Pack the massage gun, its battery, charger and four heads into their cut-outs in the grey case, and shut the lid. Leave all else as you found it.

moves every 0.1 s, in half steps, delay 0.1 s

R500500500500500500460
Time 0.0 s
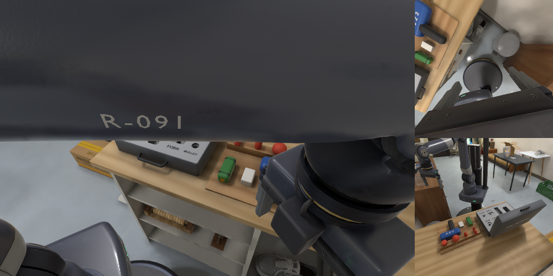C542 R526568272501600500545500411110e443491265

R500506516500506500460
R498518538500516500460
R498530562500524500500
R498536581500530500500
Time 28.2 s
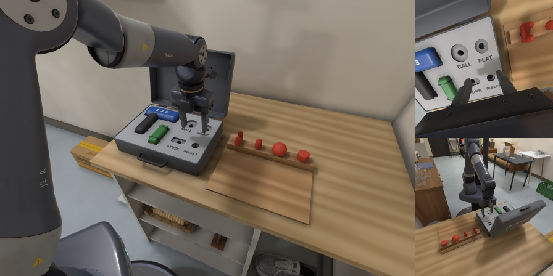C542 R493601373499600501592501460057e456505306

R604498482
R602500481
R602500481
R604498482
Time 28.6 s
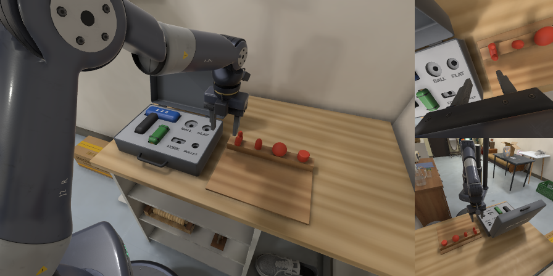C542 R515601369499600501592501460057e467510307

R601498482501500498500
R602498481
R602498481
R594500481
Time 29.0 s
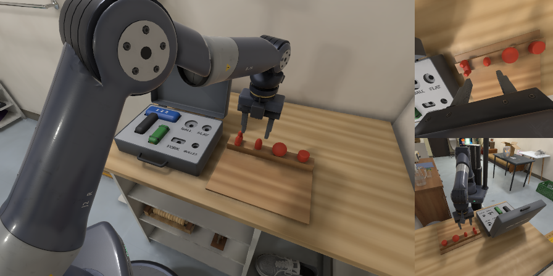C542 R538601364499600501592501460057e479518308

R574500485
R552498490
R525498496
hold
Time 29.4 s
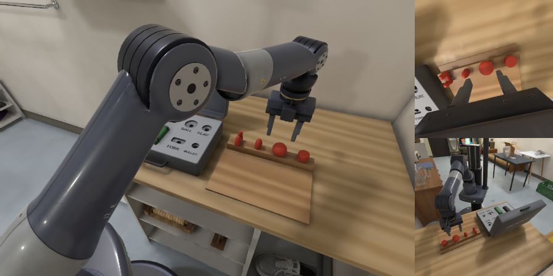C542 R554601361499600501592501460057e489527309

R498498499
hold
hold
R500518497
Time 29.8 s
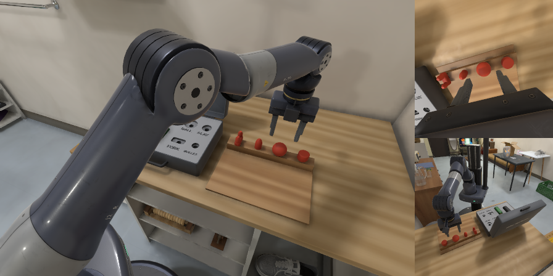C542 R555601361500600501592501460057e490528309

R500540497
R498554499
R498552499
R498542499
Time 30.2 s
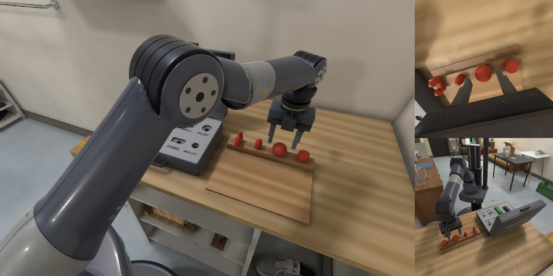C542 R555610361500600501592501460057e491530310

R500528497
R498512499
R498502499
hold
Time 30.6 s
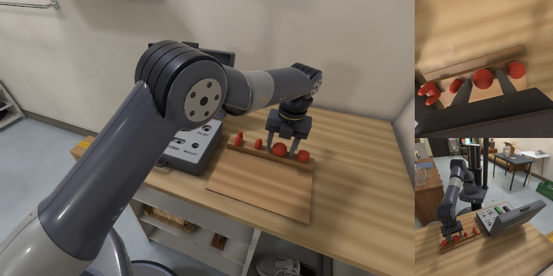C542 R555616361500600501592501460057e492532311

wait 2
R500498497500500500460
R500498497500500500460
R500498497500500500460
R498498499500500500460
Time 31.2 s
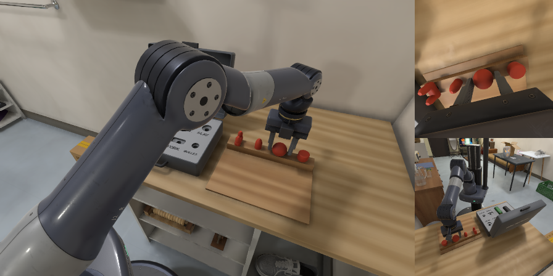C542 R555616361500600501592501460044e492532311

R498498499500500500490
R498498499501500498490
R498486499501500498490
R498464499500500500500
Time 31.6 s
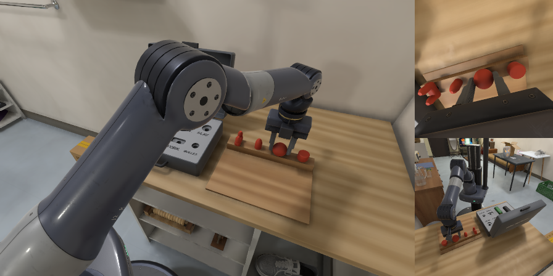C542 R555616361500600501592500460042e491531311

R494440500
R485422505
R460422515
R431440527
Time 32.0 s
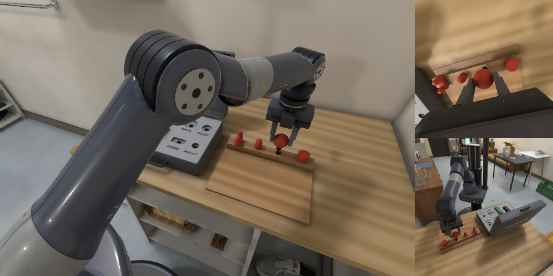C542 R554604362500600501592500460042e489527310

R409462537
R401480540
R398492541
R398496541
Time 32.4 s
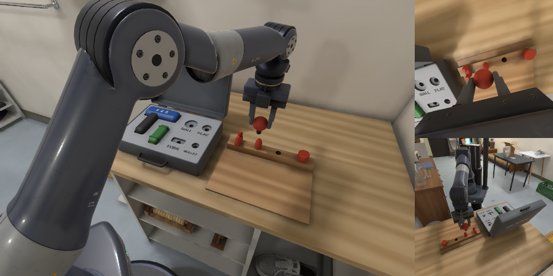C542 R536595370501600501592500460042e478518311

R398498541
R396498542
R396498542
R399500539
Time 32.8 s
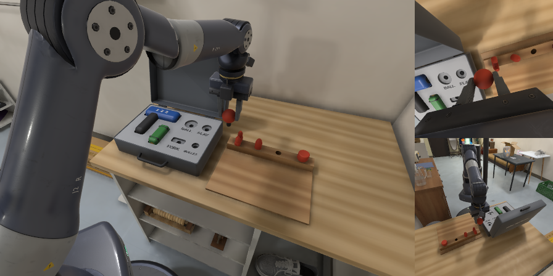C542 R514595380500600501592500460042e466513313

R398504541
R403512540
R421522532
R453532517
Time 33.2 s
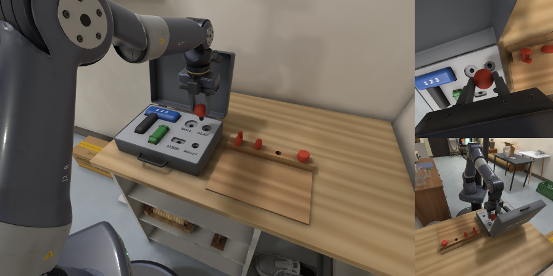C542 R492597390500600501592500460042e457512317

R479528506
R492512501
R498500499
hold
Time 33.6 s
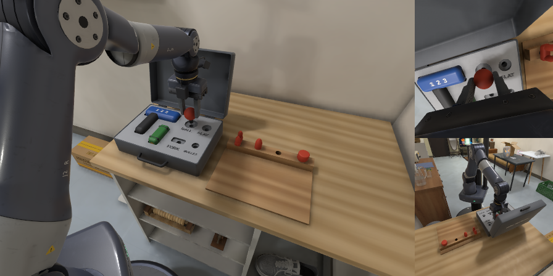C542 R485602393500600501592501460042e455513319

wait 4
R500500497
R500504497
R500518497
R500532497
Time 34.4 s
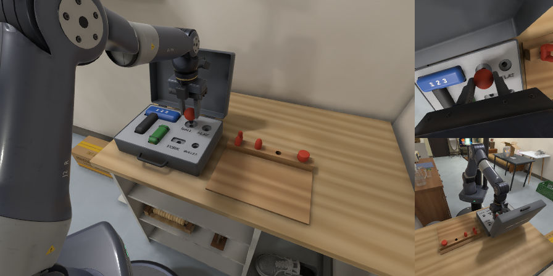C542 R485603393500600502592501460042e455513319

R500538497
R498534499
R501520498
R500506497
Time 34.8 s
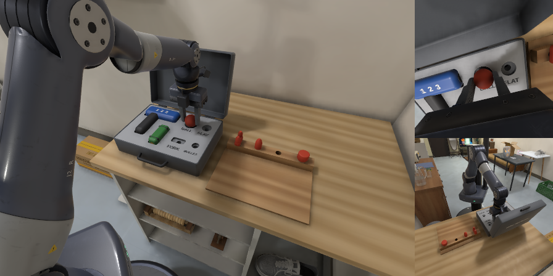C542 R485610393500600501592501460042e456515321

hold
R500498497498500499500
hold
hold
